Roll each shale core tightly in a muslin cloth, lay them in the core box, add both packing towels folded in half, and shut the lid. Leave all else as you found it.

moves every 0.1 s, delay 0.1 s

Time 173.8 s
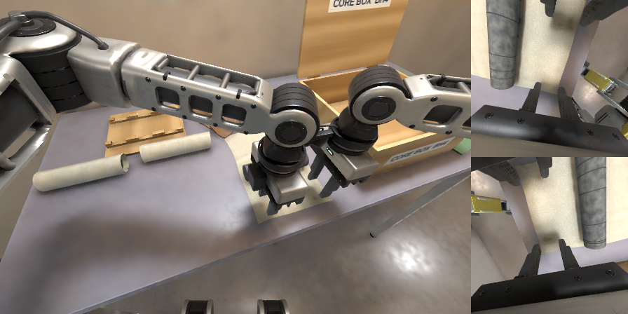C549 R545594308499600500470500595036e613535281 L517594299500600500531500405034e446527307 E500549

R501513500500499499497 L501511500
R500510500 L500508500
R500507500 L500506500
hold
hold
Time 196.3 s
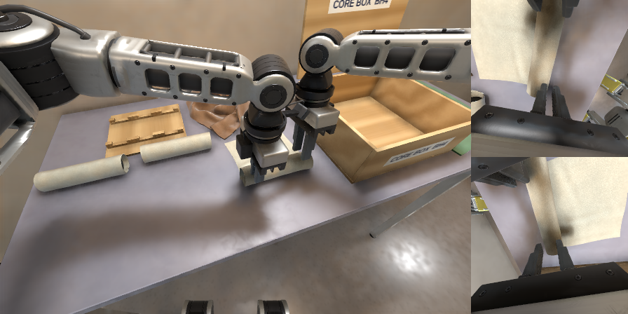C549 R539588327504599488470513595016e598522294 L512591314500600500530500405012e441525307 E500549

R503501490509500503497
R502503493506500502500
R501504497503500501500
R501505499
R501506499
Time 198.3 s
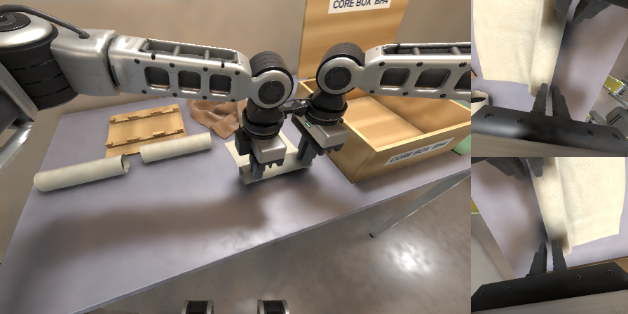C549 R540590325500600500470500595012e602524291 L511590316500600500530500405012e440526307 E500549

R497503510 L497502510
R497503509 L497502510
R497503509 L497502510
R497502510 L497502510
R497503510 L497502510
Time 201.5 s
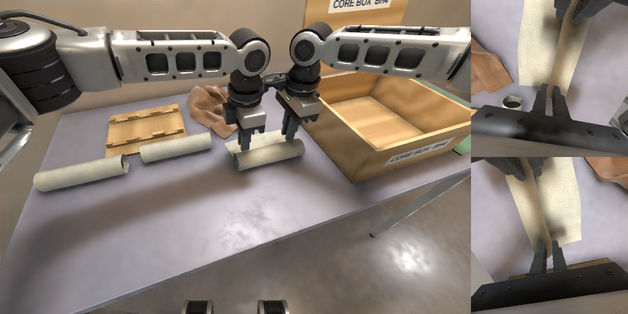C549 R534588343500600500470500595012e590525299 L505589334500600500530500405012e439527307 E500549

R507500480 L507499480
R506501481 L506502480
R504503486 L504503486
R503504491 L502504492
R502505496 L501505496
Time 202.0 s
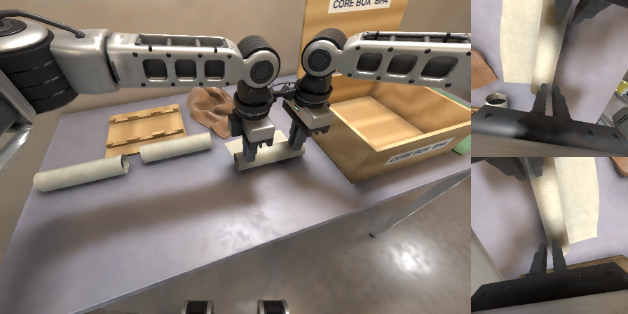C549 R537589335500600500470500595012e596525295 L508589326500600500530500405012e438527307 E500549

R500505499 L501505499
R500504500 L500504500
R500503500 L500503500
hold
hold
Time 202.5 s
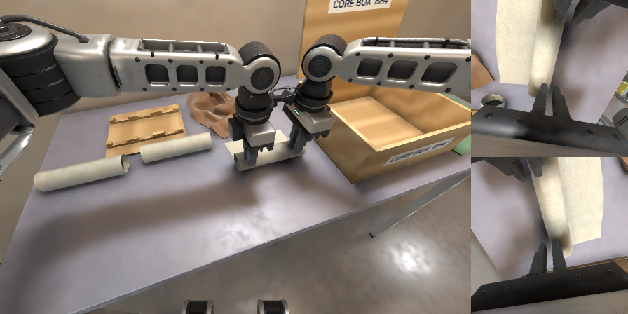C549 R537591335500600500470500595012e596526295 L508590325500600500530500405012e439528307 E500549

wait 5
R500502501 L499502501
R499502503 L499502503
R499501505 L498502505
R498501506 L498502506
R498502507 L497502507
R498502508 L497502509
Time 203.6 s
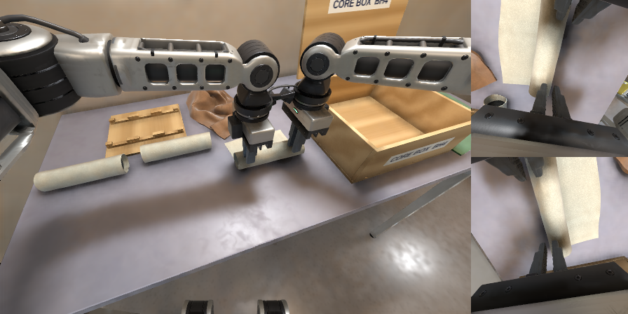C549 R536590336500600500470500595012e595526296 L508590327500600500530500405012e439528307 E500549

R497502509 L497502510
R497502509 L497502509
R497502509 L497502509
R497503509 L497503509
R497503510 L497503510
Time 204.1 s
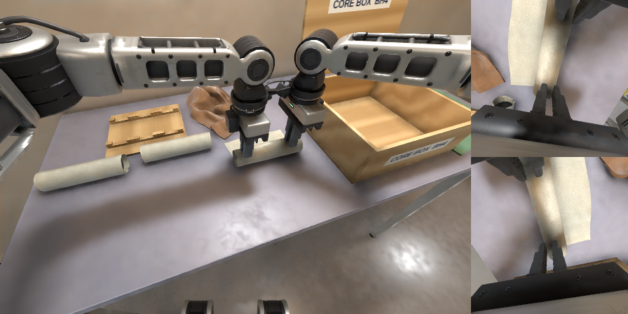C549 R535590341500600500470500595012e591526299 L506590332500600500530500405012e439529307 E500549

R498503509 L497503509
R498503509 L497503509
R497503509 L497502509
R497503509 L497502510
R497502509 L497503510
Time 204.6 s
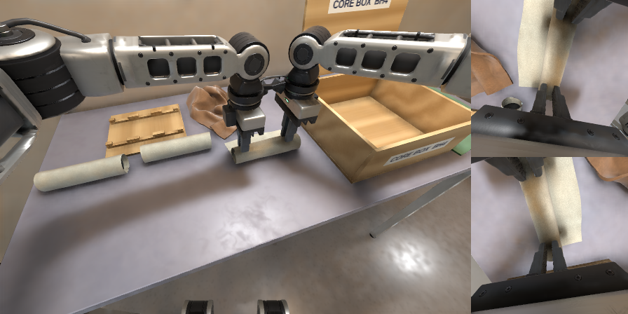C549 R533590346500600500470500595012e587527301 L504590337500600500530500405012e439529307 E500549

R498503510 L497503510
R498503510 L497503510
R498503510 L497503510
R498504510 L498503509
R498503509 L498503509
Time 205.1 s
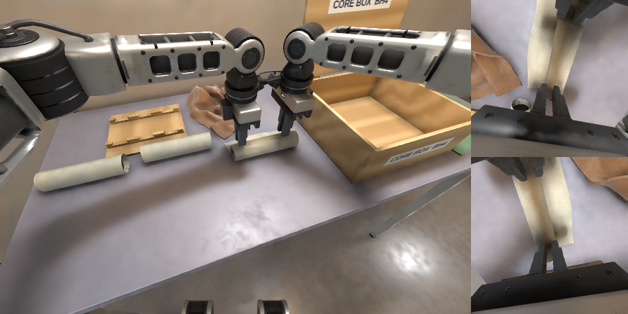C549 R532590351500600500470500595012e583528302 L503590342500600500530500405012e440530307 E500549

R498503509 L497503509
R497503510 L497504510
R497504510 L497504510
R498504509 L498504508
R498504507 L498503507
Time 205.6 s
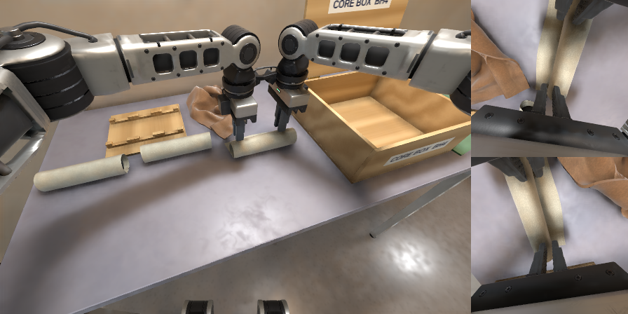C549 R530590356500600499470500595012e580528304 L502590347500600500530500405012e441530307 E500549

R499504506 L498503506
R499503504 L499503504
R500503502
hold
L500502500
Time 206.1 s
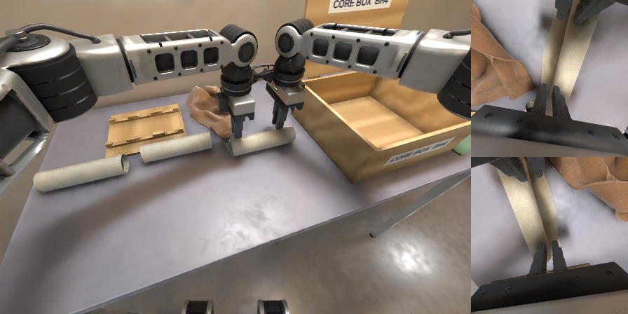C549 R529590358500600500470500595012e577529305 L501591349500600500531500405012e442531307 E500549

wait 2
R501502500 L501501500
R501500500 L501500500
R501499500 L500497499
R501497499 L500495499
R501495497 L501495497
R502495494 L502495494
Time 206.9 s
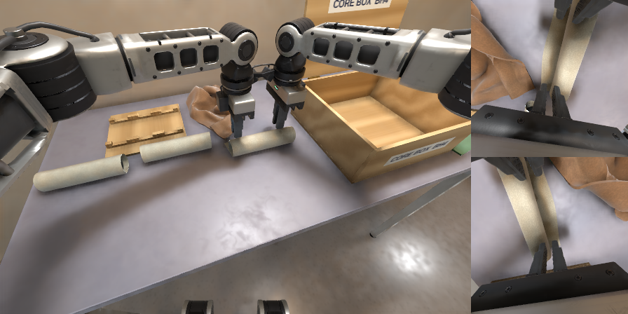C549 R530590358500600500470500595012e578528304 L501590349500600500530500405012e442530307 E500549

R503496488 L504496488
R505497482 L506497482
R507499479 L507499479
R507501480 L506501480
R505503485 L504503485
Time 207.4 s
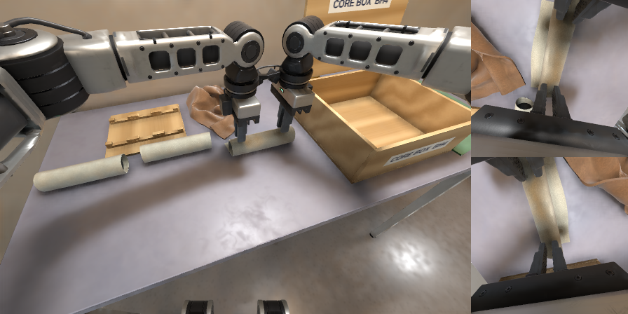C549 R532588351500600500470500595012e584527302 L503588341500600500530500405012e439529307 E500549

R503504491 L503504491
R501505496 L502505496
R500505499 L501505499
R500504500 L500504500
R500503500 L500503500
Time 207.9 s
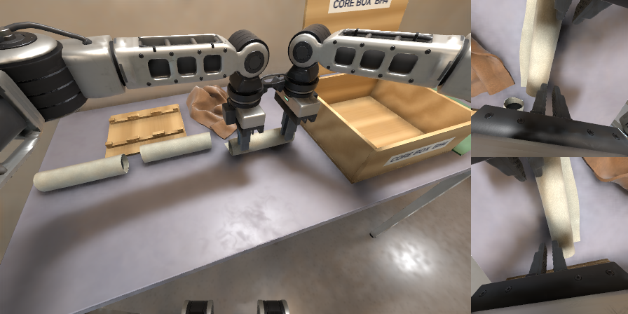C549 R533590346500600500470500595012e588528300 L505590337500600500530500405012e439530307 E500549

hold
hold
hold
R500501501 L499501501
R499501502 L499502502
R499501504 L498502504
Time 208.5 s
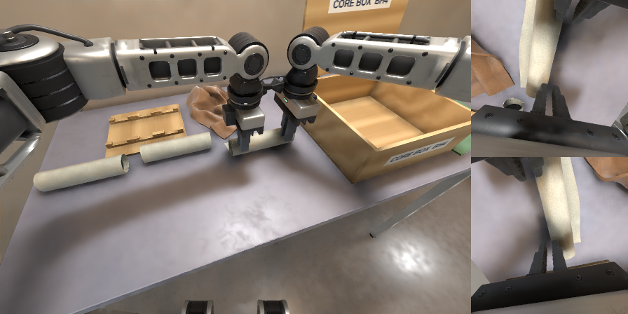C549 R533591346500600500470500595012e588529300 L505591337500600500530500405012e439531307 E500549

R498502506 L498502506
R498502507 L497503508
R498502509 L497503509
R497503510 L497503510
R497504510 L497504510
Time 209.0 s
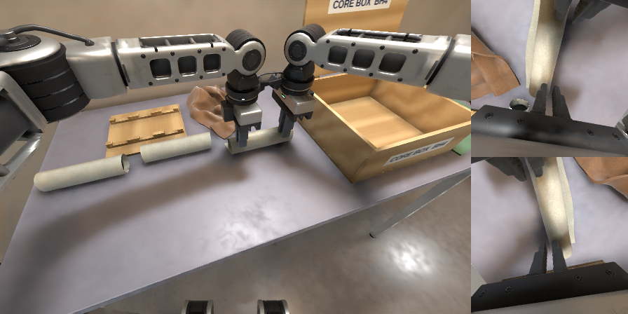C548 R532590350500600500470500595012e586529302 L503590341500600500530500405012e439531307 E500549

R497504509 L497503509
R498504509 L497503509
R498504510 L497503510
R497503510 L497503510
R497503509 L497503510
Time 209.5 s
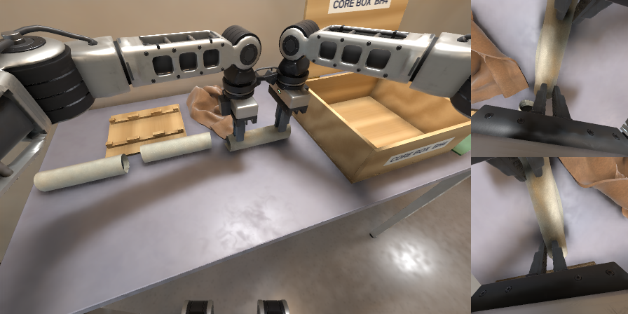C549 R530590355500600500470500595012e581529303 L502590346500600500530500405012e441531307 E500549

R498503509 L497503510
R498503510 L497503510
R497503510 L498502510
R498503509 L498502509
R498502508 L498503508
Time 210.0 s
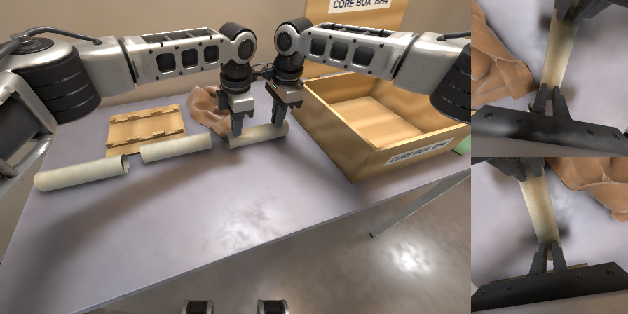C549 R529590360500600500470500595012e576530305 L500590351500600500530500405012e443531307 E500549

R498503507 L498503507
R499503505 L499503506
R500503503
L500502501
hold
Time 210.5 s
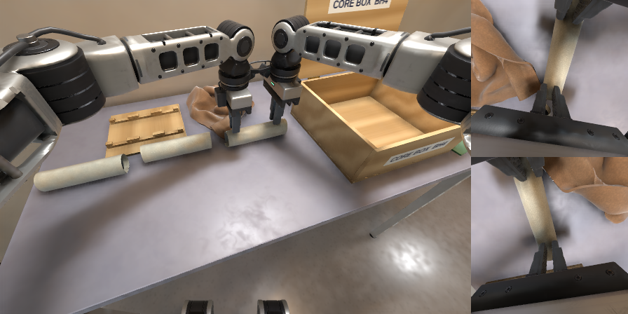C549 R528590363500600500470500595012e572530306 L499590353500600500530500405012e444532307 E500549

hold
R500502500 L500501501
R500501500 L500500501
R500498501 L500497501
R501495500 L501494500
R500492500 L501492500
R500491500 L500492500
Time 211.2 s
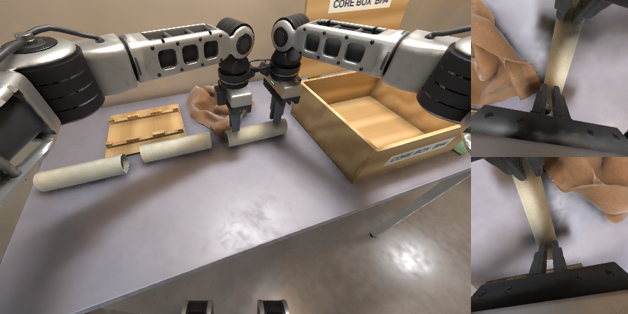C549 R528589362500600500470501595012e572529306 L499589353500600500530500405012e444531307 E500549

R500492500 L500493500
R500494500 L500494500
R500495500 L500495500
R500497500 L500496500
hold
